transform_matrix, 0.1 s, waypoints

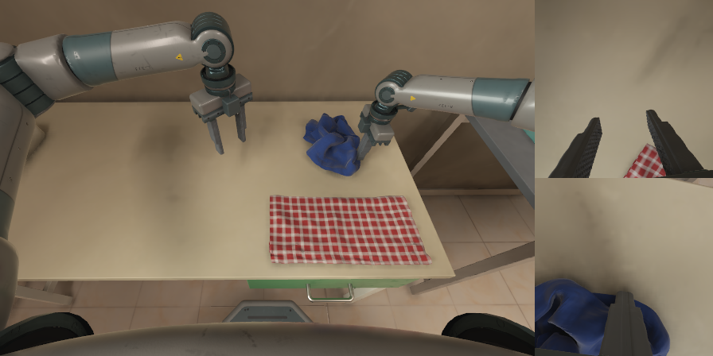R 643 -315 815, 0 0 -100, -100 -5 0, 0. L 563 98 964, 0 0 -100, 64 -77 0, 60. Base. Head 0 55. Camera 129 -1 1422, 57 0 -82, 0 -100 0
right matrix: 0.053 -0.999 -0.001 0.643 -0.999 -0.053 0.003 -0.315 -0.003 0.001 -1.000 0.815; gripper: 0.000
left matrix: 0.771 0.637 -0.001 0.563 0.637 -0.771 0.002 0.098 0.001 -0.002 -1.000 0.964; gripper: 0.060
base: 0.000 0.000 0.000
head: 0.001 0.959

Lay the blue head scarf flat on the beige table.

right matrix: 0.066 -0.998 0.003 0.638 -0.998 -0.066 0.002 -0.315 -0.002 -0.003 -1.000 0.813
left matrix: 0.765 0.644 0.000 0.564 0.644 -0.765 0.004 0.098 0.003 -0.003 -1.000 0.963
base: -0.001 0.000 0.000
head: 0.004 0.958
